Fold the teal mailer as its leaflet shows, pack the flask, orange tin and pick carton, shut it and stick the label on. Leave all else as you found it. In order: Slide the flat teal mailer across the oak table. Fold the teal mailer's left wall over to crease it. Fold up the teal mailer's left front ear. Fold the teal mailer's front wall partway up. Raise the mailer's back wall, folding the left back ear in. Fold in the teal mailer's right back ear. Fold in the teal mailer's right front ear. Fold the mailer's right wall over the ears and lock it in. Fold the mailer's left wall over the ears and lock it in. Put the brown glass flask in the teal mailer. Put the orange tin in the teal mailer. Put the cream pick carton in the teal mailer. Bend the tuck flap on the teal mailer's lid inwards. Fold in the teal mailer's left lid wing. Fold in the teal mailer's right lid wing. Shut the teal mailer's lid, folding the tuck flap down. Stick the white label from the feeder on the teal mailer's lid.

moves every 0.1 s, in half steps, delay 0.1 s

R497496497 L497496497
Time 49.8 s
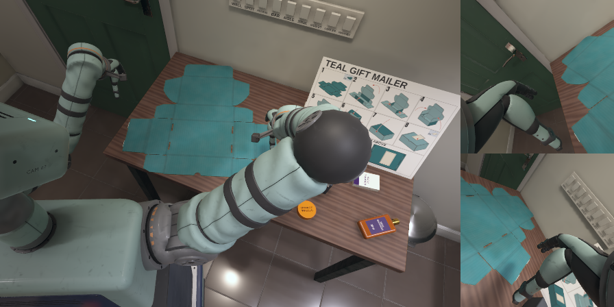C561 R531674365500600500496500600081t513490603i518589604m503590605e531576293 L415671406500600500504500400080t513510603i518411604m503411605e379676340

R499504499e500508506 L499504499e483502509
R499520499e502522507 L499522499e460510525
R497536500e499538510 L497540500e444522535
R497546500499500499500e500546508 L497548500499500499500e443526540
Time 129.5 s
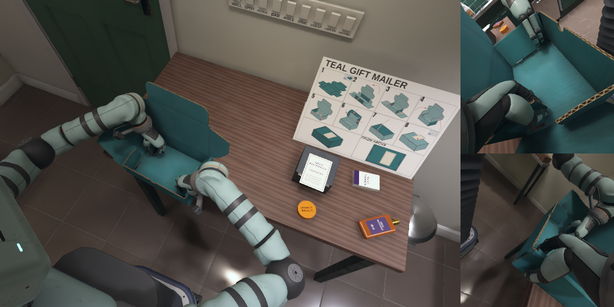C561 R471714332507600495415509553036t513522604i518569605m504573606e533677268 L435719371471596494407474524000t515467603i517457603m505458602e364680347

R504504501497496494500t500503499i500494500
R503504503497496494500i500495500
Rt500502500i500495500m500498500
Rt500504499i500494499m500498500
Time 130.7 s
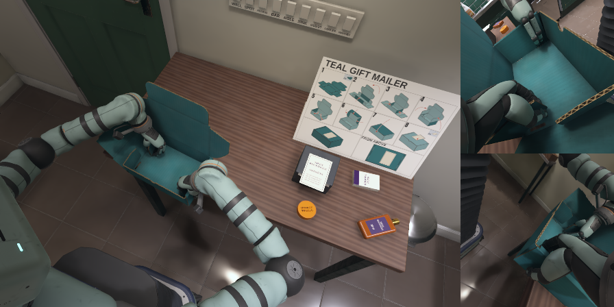C561 R472715332511599494414512550023t513527603i518562605m504563604e533676269 L435719371471596494407474524000t515467603i517457603m505458602e364680347

Rt502514495i500489498
Rt502515495i500488498m500496500
Rt502516494i499487497m500495499
Rt502517494i499486497
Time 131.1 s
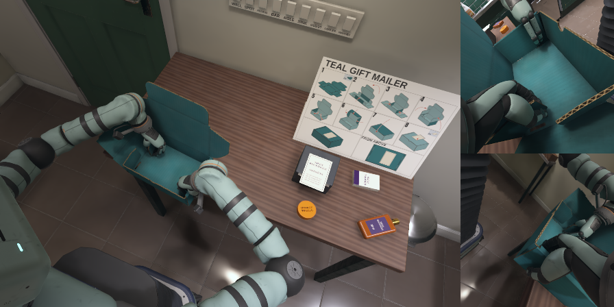C561 R472715332511599494414512550021t513528603i518561605m504562605e533676269 L435719371471596494407474524000t515467603i517457603m505458602e364680347

Rt502519493m500495499
Rt502520492i500486496
Rt503521491i500485496m500495499
Rt503522491i500485496m500495499
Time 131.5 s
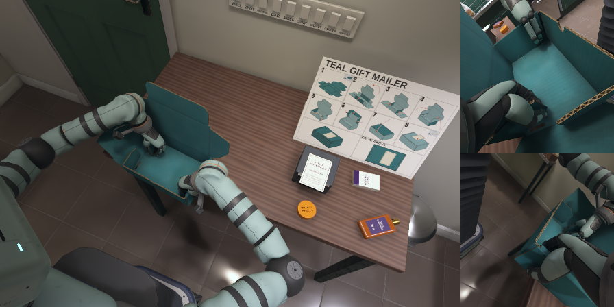C561 R472715332511599494414512550016t513530603i518557605m504559604e533676269 L435719371471596494407474524000t515467603i517457603m505458602e364680347

R497498503t503523490
Rt503524489i499486495m500496498
Rt503525488i499485495m500496498
Rt503525488m500496499
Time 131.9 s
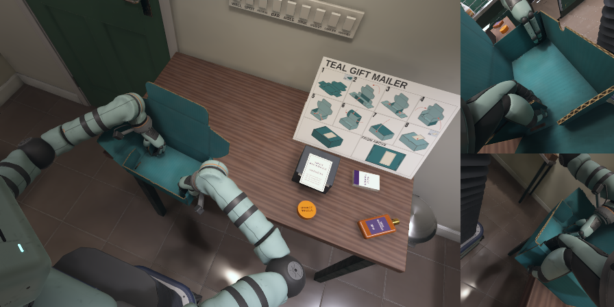C561 R473715332511599494414513550010t513532603i518554604m504555603e533676269 L435719371471596494407473524000t515467603i517457603m505458602e364680347

Rt503526487i499486495
Rt503526486i499487495
Rt503527486i499487495
Rt504527485
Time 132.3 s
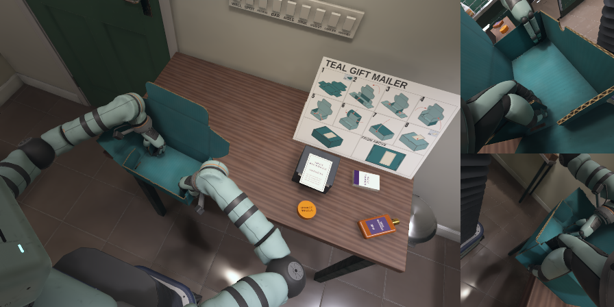C561 R473715332511599494414513550005t514534603i517550603m504553603e533676269 L435719371471596494407473524000t515467603i517457603m505458602e364680347

Rt504528484i500488495m500497499
Rt504528483i500487494
Ri500487495
L494516500
L494506500
R495498511500498500500t503527484 L496498504
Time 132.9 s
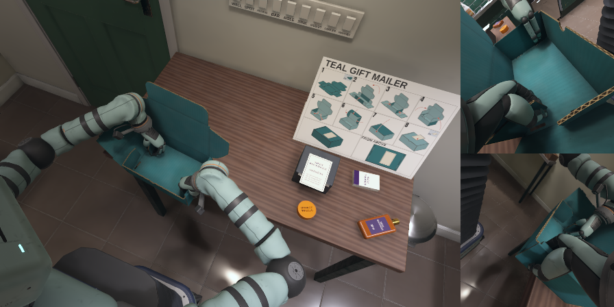C561 R473715332511599494414513550004t514534602i518550604m504552603e533676269 L435719372471595493407473524000t515467603i517457603m505458602e364680348

R503496523500496500500 L500500511497498506500
R514498535500494500500i499486494 L505502521497494506500
R521498548500492500500 L511502529499492504500
R524498556501490499500 L515504536500490503500
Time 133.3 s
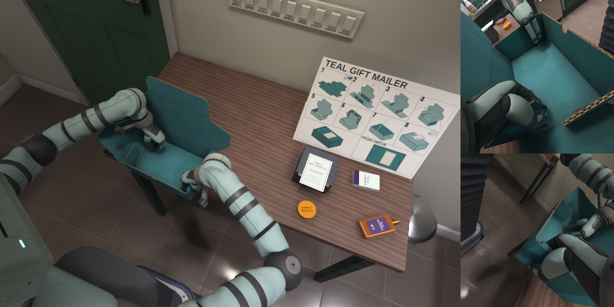C561 R476715339511599494412513546004t514535602i517551604m504553603e531675273 L436718377470595490406473521000t516467603i517457603m505458603e368677348

R524498556501490499500 L514504538502490504500
R520498549500492500500t503525485m500496498 L511504532502492504500
R515498536500494500500 L508504524502494504500
R508498524501496499500 L503504514t500483493i499509496m500503498
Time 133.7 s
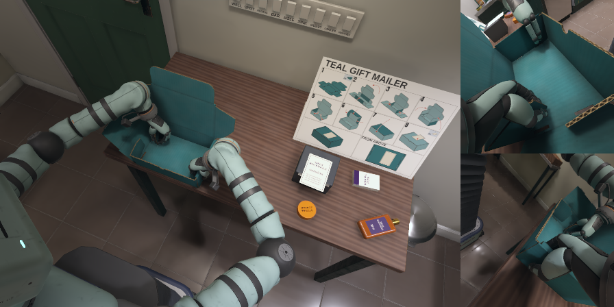C561 R480715348511599494410513541004t514535602i517551604m504553603e528674278 L439718384471595489405473515000t516467603i517457603m505458603e373675349

R503498511 Lt500498500i500501500m500501500
Lt500501500i500499500m500499500
Lt500501500i501499500m500498500
L500504497t500501500i500498500m500497500
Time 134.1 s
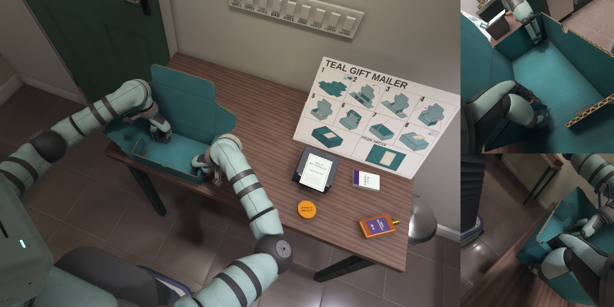C561 R481715350512599495409513540004t513535602i517552604m504553603e527674280 L439718385471595489405472514000t516469603i517455603m505457603e374674349

Lt500502500i500498500m500497500
L500502497499500501500t499505500i500494501m500493501
R499498501500500500500t503527485i500482493m500493498 Lt497507501i501491502m500492502
Lt496507501i501489502m499490503
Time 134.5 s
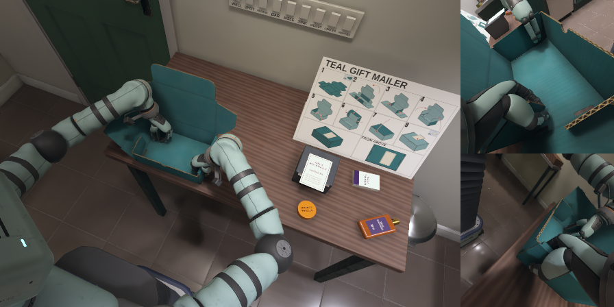C561 R481715351512599495409513540004t513536602i517552604m504553603e527674280 L439718385470595488405471514007t516472603i517452603m505453602e375674349

Lt496505501i501488502m499489503
L499486499t497508500i501484501m498485503
L499452499t498507500i501483501m498484503
R499498499 L500420497t499506500i500493501m499491501
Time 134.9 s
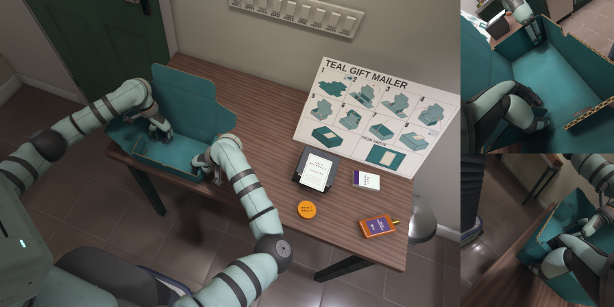C561 R481715351511599495409512540004t513536602i517552604m504553603e527674280 L439714385470595488405471514032t511482604i518436605m503438606e375672350

L501410496501500499500i500504500m500501500
L507418493503504494500t501494500i499505500m501506499
Rm500492496 L515432487505506489500t502498500i500505500
L528448480508510483500i500505500m501506500
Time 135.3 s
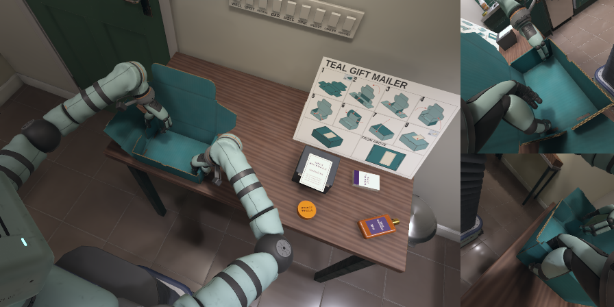C561 R481715351511599495409512540004t513536602i517552605m504553603e527674280 L441698384472596491405474515030t511482604i518438605m503440605e374665352

L539464474509514476500i500505500m500505500e507516496
L552476469509514470500i500505500m500505500e514528491
L564484467505512469500i500505500m500505500e524530487
L574490466499510466500i500505500m500505500
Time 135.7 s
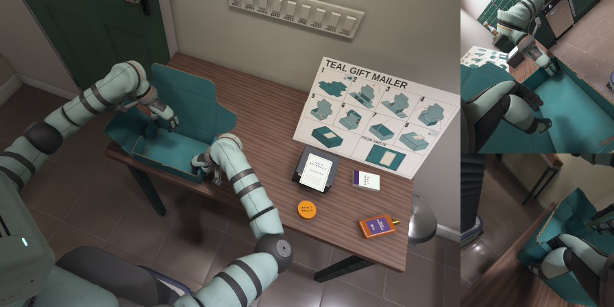C561 R481715351511599495409512540004t513536602i517552605m503553603e527674280 L454691378494600499403494524024t513482604i518445605m504447605e376669351

L584496464494510466500i500505500m500505500
L590498464491508466500i500505500m500505500
L591504463491508466500i500506500m500505500
L587514464492508468500i500506500m500505500
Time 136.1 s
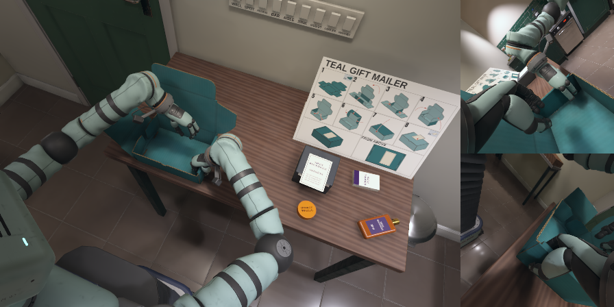C561 R481715351511599495409512540004t513536602i517552605m503553603e527674280 L474691370518598493407520530018t513482604i518451606m504453606e386674346

L574528469494506472500i500506500m500506500
L552530478495502482500t500497500m500501500
L524516490498500490500t501488498i499506497m500503498
L504502496t500496500i500502500m500502500
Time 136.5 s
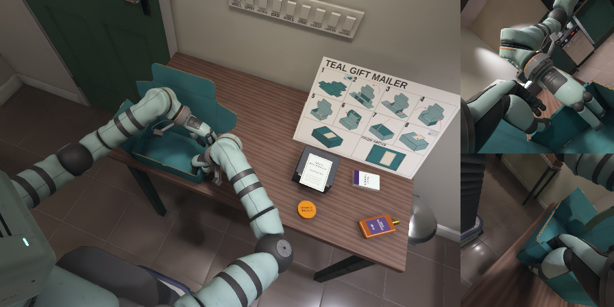C561 R481715351511599495409512540004t513536602i517552605m503553603e527674280 L486696366531594489411533532012t513481604i518456606m504457606e393678341

Lt500494500i500501500
L496496499500500500500t499497501
Lt500495501
Rt502526485 L496498499t500494500
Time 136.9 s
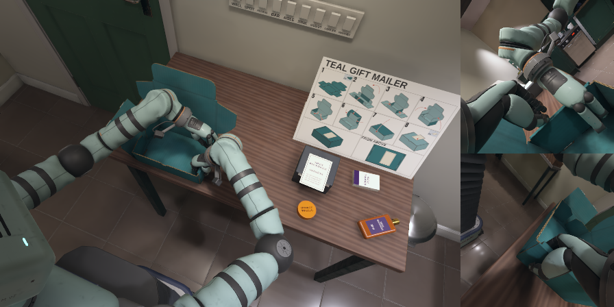C561 R481715351511599495409512540004t513536602i517552605m503553603e527674280 L486696366532594489412534532001t513473605i517461605m504459606e394678340

L492508500t500493500
Rt501522489i500486494m500493497 L484520502500498500500t500493500
Rt501509496i500494498m500497499 L486522503t500493500
Rt501500500i500501500m500501500 L492520500500498500500t500494498i500501500m500501499
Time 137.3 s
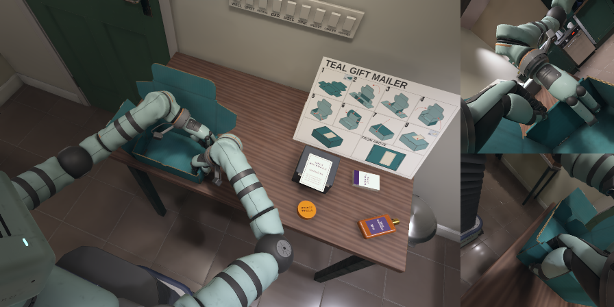C561 R481715351511599495409512540004t513535603i517552604m503553603e527674280 L485699366533594489412535531000t512468606i518460605m504458606e392681340

Rt500499500 L496524499t501494498i500504499m500504499
Rt500498500i500501500m500502500 L497530500i500505498
Rt500498500i500502500m500502500 L497530500t501493497i499507497m500505499
Rt500494500i500505500m500505500
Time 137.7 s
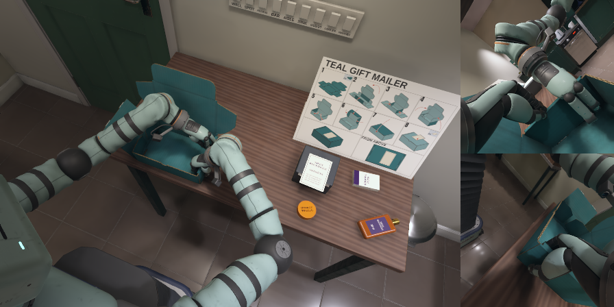C561 R481715350512599495409513540009t512533603i517554605m503555603e527674280 L485700366534593490412536531000t512467605i518461605m503458604e392681340

Rt500489501i500507500m500506501
Rt500489501i500505500
Ri500501500m500502501
Rt500496501i500498500m500499501
